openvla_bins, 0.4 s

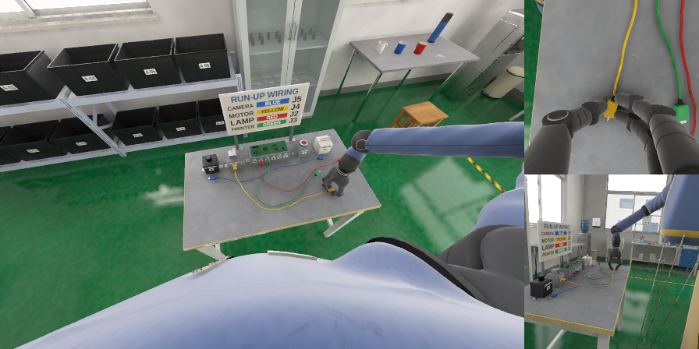R 376 83 963, 0 54 84, -42 -76 49, 10, tips 0 -18 176, 15 14 178, -15 15 178. Camera 883, 0 -53 -85

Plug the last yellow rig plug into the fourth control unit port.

129 127 127 128 128 128 42 128 115 131 128 141 130 128 139 130
